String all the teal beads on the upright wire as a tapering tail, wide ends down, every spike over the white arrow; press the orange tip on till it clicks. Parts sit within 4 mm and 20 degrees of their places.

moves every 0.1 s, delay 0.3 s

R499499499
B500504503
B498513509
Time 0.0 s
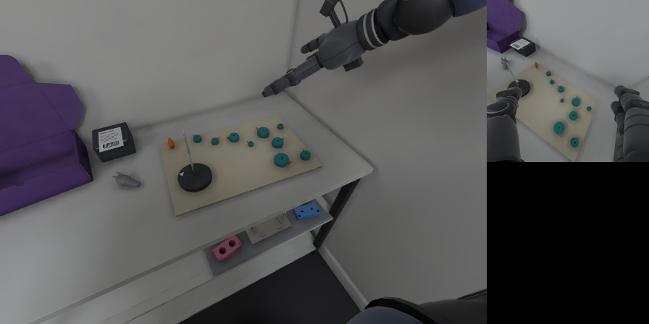C546 R532554384446562557563485576152t500408677i515590678m485590678e637435270

R497498498 B496525518
B495537527
B494547534
B492555540
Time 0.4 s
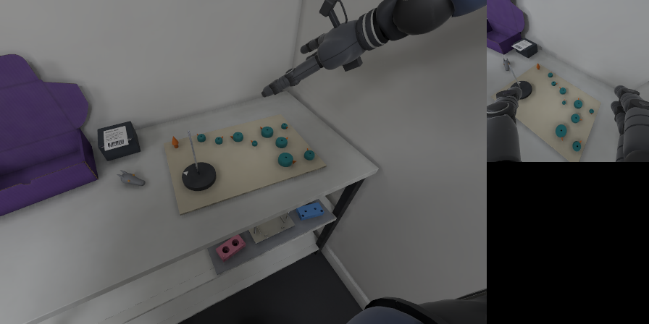C546 R531554384445561557563485576152t500408677i515590678m485590678e637435269

B491560543
B490563546
B490563546
B491560543
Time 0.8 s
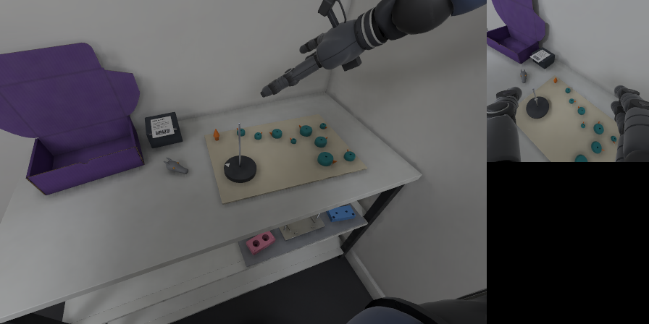C546 R531554384446562557563485576152t500408677i515590678m485590678e640434268

B492554538
B494546533
B495535525
B497522516
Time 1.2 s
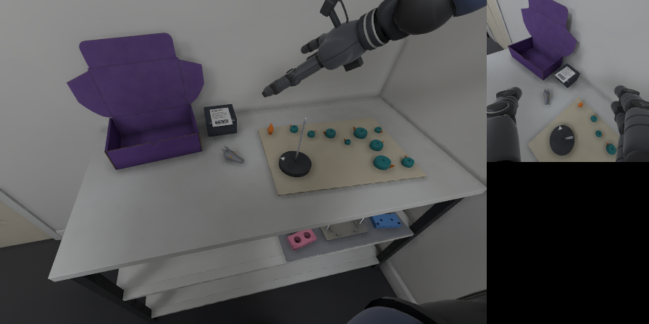C546 R532554384446562557563484576152t500408677i515590678m485590678e641435268

B499509507
hold
hold
hold
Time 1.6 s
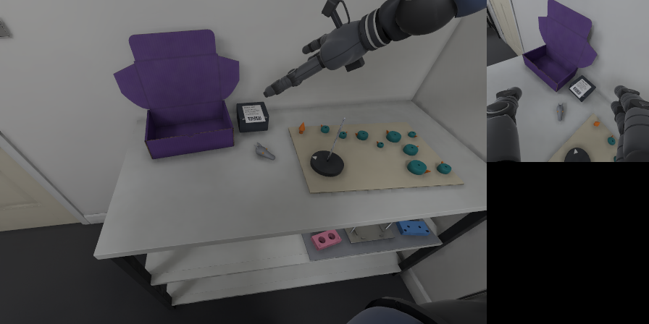C546 R533554384446562557563484576152t500408677i515590678m485590678e639435269

hold
hold
hold
hold
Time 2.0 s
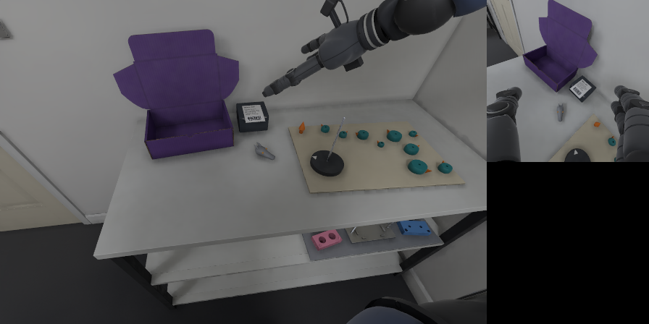C546 R532554384446562557563485576152t500408677i515590678m485590678e637435269

hold
hold
R505501498498501499500t500504500i500496500m500496500e516512499
R514503498495502499500t500512500i500488500m500488500e530523498
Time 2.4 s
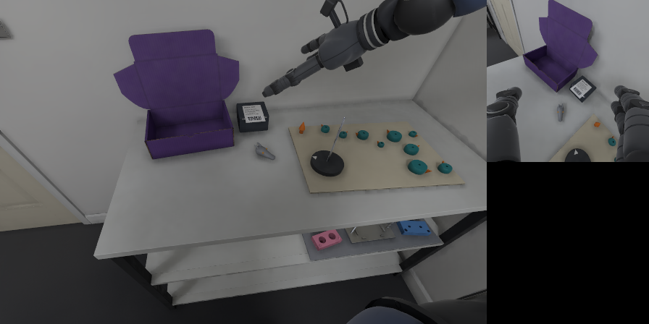C546 R532554384446562557563485576152t500408677i515590678m485590678e637435270

R529507498490503498500e545536495
R541512498486504497500t500510499i500490499m500490499e547541494
R548515498484505496500t500507499i500490499m500490499e531528491
R551516498483507494500t500506500i500489500m500489500e519518493
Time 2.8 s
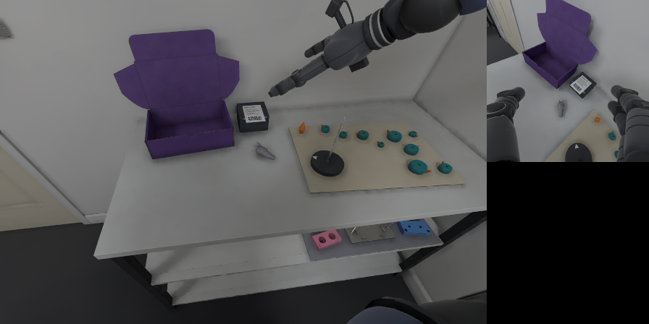C546 R537555383447565555564488576142t500417677i515581679m485581679e643439269

R552517497482508493500t500506500i500488500m500488500e514514497
R552518497482508493500t500507500i500487500m500487500e503503500
R554519498482508493500t500508500i500488500m500488500e491491503
R554519498482508493500t500508500i500488500m500488500
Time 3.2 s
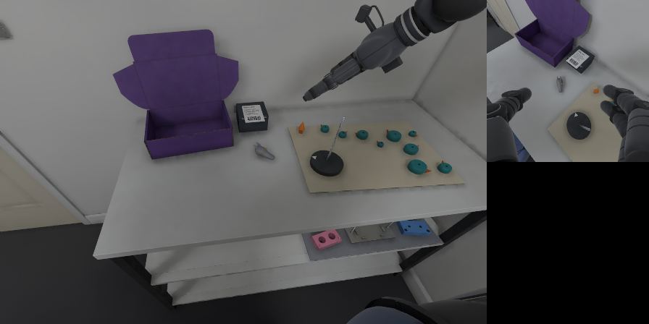C546 R558563382455579542570502571120t500426677i515569678m485569678e657452265

R553519498483508492500t500508500i500488500m500488500
R554520498483508491500t500509500i500488500m500488500e493498520
R554521498484509490500t500509500i500495500m500495500e495501525
R553522498484509490500t500510500i500496500m500496500e486494529
